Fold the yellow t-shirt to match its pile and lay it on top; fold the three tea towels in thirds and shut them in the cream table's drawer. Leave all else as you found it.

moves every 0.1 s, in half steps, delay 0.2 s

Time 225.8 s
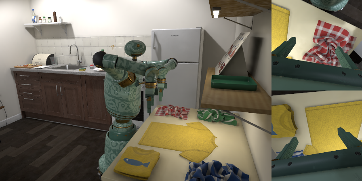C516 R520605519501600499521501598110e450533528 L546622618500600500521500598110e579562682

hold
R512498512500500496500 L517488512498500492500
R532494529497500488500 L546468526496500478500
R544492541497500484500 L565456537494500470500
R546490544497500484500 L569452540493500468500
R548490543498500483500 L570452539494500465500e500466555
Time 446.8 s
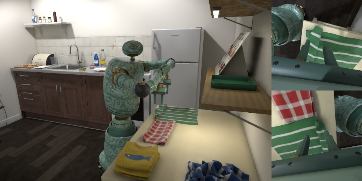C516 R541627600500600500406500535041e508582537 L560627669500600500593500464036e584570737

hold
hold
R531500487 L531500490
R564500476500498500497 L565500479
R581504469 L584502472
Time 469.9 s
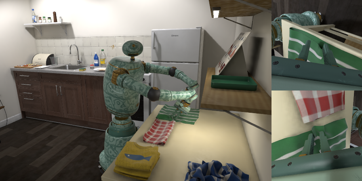C516 R570651590454587517418451531032e527595557 L594651660454587517582549469034e587587714

R558488474488500466500 L571488468487500464500
R551486477490504471500 L564486471489500472500
R542486482492506479500 L553486476492500479500
R540486482492508484500 L551488477494500483500
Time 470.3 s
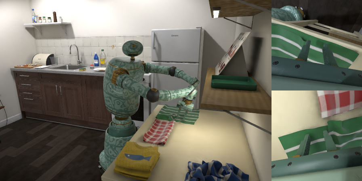C516 R583650585480598508409478535036e526596555 L609650653480598508591522465034e587586712

R539486485492508484500 L549488478494500483500
R537488484495508485500 L547488477494500483500
R535488485495508485500 L546486480495502485500
R530490488494506487500 L536490482497500488500
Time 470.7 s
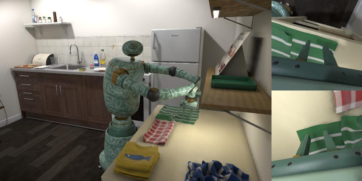C516 R590648581491599504409490540036e527595556 L618648649490599504593510465034e587586709

R522490491496504491500 L528492489497500490500
R511494495 L515494495
L504496498
L499498498499500498500
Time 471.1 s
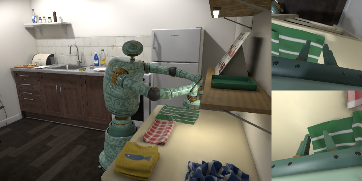C516 R597645578500600500411499545036e528594557 L627646645499600500593501464034e586585704

hold
hold
R502512499 L500514500
R504526500 L502526499
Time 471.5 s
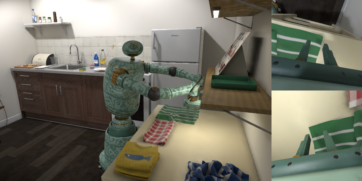C516 R597646578500600500411500545036e528594557 L627645644500600500593500464034e586585704

R504536500 L501534497
R504536498499498498500 L503534496
R504534498 L503532496
R504528500 L501528497
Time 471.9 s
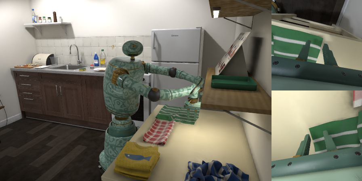C516 R598651578500600500410500544036e528598559 L628651644500600500593500464034e585589702

R504524500 L501524497
R504518498500498500500 L502518499
L500510500
R498504501500500500497
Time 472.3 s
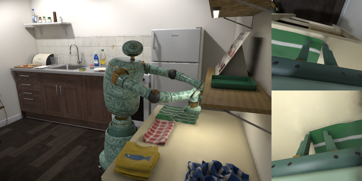C516 R599657577500600500410500544036e529600561 L628657643500600500593500464034e584592700

R500504500500500500490
R498504501500500500505
R499504498500500500510
hold
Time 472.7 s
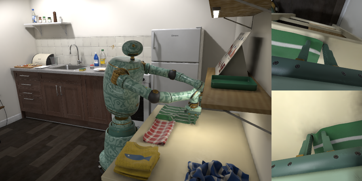C516 R599658578500600500410500543027e529600562 L628657643500600500593500464034e584592700

hold
R498502501499500498495 L496502502500500500497
R495502503499500498489 L495502503500500500491
R493502504 L495502503
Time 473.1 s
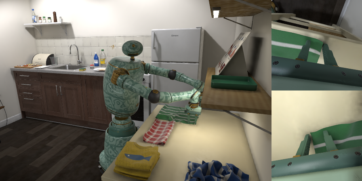C516 R599658577500600501410500543032e528600561 L628657643500600500593500464034e584592700

R493504504500500500494 L495502503500500500495
R492504502 L493502504
R492504502500500500496 L493502504500500500494
R492504502 L493502504
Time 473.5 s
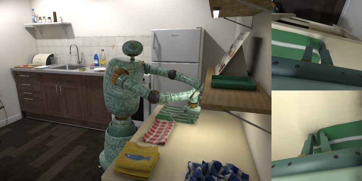C516 R598658578501600500410500543019e528601560 L627657643500600500593500464020e584592701

R493504504500500500495 L492502502500500500496
R493504504 L493502504
R492504502498500501497 L493502504500500500496
R492504502 L493504504
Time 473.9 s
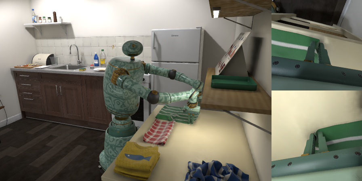C516 R597658579501600500410501543010e527601559 L626657644500600500593500464011e585592703

R493504504 L495502503
hold
L496502502
hold
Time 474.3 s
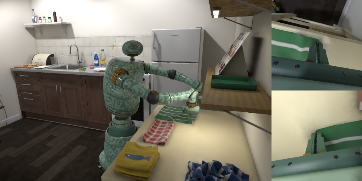C516 R596658579501600500410501543004e526601559 L625657644500600500594500465005e585592704

R497504499501500502495 L498502501500500500495
hold
hold
hold
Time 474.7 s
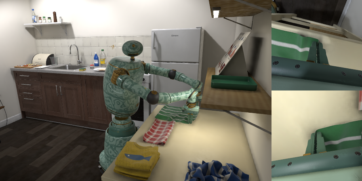C516 R596658579500600500410500543003e526601559 L625657644500600500594500465002e585592705

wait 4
R491474500498492496500 L493474504500500496500
R483446502496484493500 L484446508498500492500
R476436505497486490500 L477436511496500491500
R471444510497494490500 L471444514496500491500
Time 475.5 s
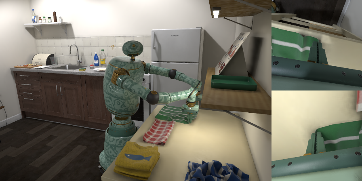C516 R595653579503600499407503538003e524599555 L623652645503600499593497464002e586589709

R466454512496498491500 L466454517496500491500e506466548
R461458515496500493500 L460456518496500491500
R457460517496500493500 L453460518496500493500
R453464518497500490500 L450464520496500493500
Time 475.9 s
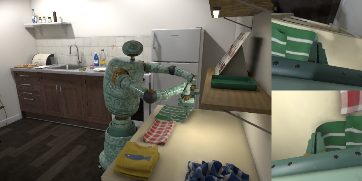C516 R588642582510599496407511535003e519595548 L616642648511599496593488465002e587582720

R450472520497500490500 L448472521496500493500
R446476522498500492500 L444474523497500490500
R444480523496500493500 L441480525497500490500
R444486523496500491500 L439486525496500493500
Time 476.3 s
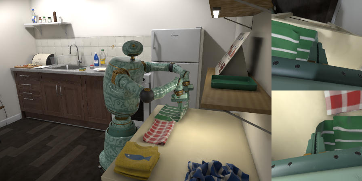C516 R578636586518598494408519535003e514592542 L606635653517598493592481465002e587578729

R444492523496500491500 L439492525496500493500
R444498523496500493500 L440496523498500492500
R444502523498500492500 L441502525497500490500
R446508522497500490500 L443508524496500491500
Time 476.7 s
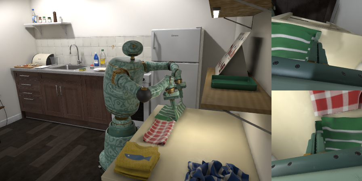C516 R566634591524597491410526534003e509590539 L593634659524597491590474466002e585576736

R450514520496500491500 L446514522496500491500
R452520519496500491500e488520497 L447520519497500490500
R455526517496500491500 L452526517497500490500
R459532516496500491500 L456532515498500492500
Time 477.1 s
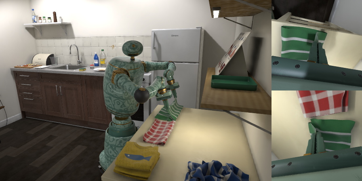C516 R556637595531594488412533533003e506592537 L582636663531594488588467467002e584577740

R466536512498500492500 L462536514498500492500
R471540510498500492500 L468540511497502490500
R476548510497500490500 L473548509496502491500
R482550509497500490500 L479552508496500491500
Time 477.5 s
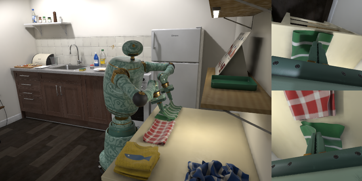C516 R548644598537592486414539532003e503598538 L574644666537592486586460467002e584583739

R489532505497500495500 L489534505
hold
R498500501499500498500
hold
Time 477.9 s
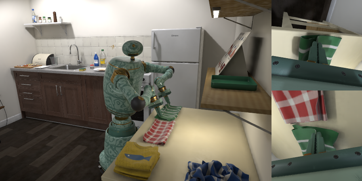C516 R546652599541590485416544532003e501604539 L572651667541590484584456468002e583589739

hold
L500498500499500498500
hold
R500500500 L498500501
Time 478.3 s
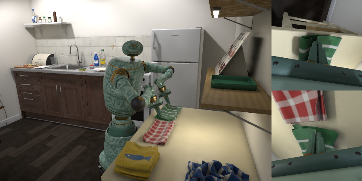C516 R546652599541590485416544532003e501605539 L572651667541590484584456468002e583589739

hold
R500500500
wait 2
R500498500502500504500 L490498503502500504500
R499496503504500507500 L483496506504500507500
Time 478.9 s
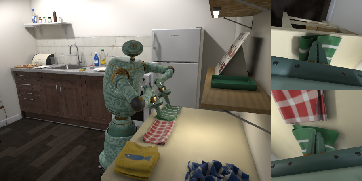C516 R546652599541590485416544532003e501605539 L572651667541590484584456468002e583589739

R501496502504500507500 L482496504504500507500
R501496502503500510512 L486498503503500510512
R496498502503500510500 L490498503503500510500
R493498504503500510516 L493498504503500510520
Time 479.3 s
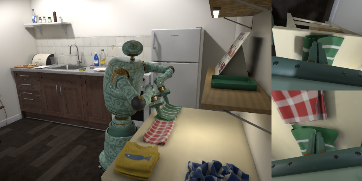C516 R546651599536592487414538533008e502603539 L568651668536592486586462467004e583588738

R483498506505500515500 L485498505505500515500
R476496510509500522500 L477498507509500522500
R466496512511500528500 L471498510511500528500
R456496515510500531500 L467498514512500530500
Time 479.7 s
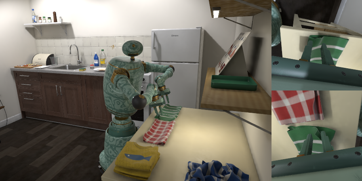C516 R543651601525596491410527534024e503601538 L565651669525596490590473466024e583586739

R451496517510500531500 L464494513510500531500
R451490517510500531506 L466490512510500531506
R460476513509500527500 L472476511509500527500
R476458505508500521507 L482458509507498519506
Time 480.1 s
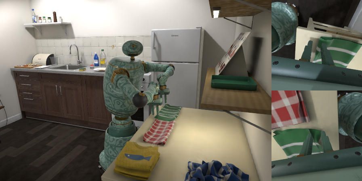C516 R533650604503600499406503535029e504597538 L558649672503600499593497464030e584583739

R500434496 L505434502505498511500
R524418486 L529416495502500504500
R549418476498500496500e512442497 L549416487498500496500
R557430475497500495500e508456498 L559430484497500495500
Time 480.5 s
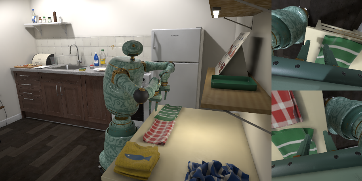C516 R533637604494600503407494535036e506587536 L559637673494600502593507465036e584574740

R539458483 L540458487498500496500
L517484494
R500498500 L502498499
hold
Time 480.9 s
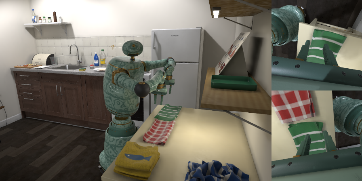C516 R541627600497600502406496535036e507581536 L567627670496600501593504464036e583568741

R500500500
B500497500
B500492500
B501486500
B501480500
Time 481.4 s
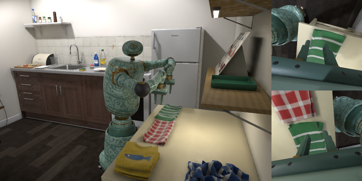C516 R540627600497600501406496535036e507581535 L567627670496600501593504465036e583568739

B501474500
B501469500
B501464499
B501459499
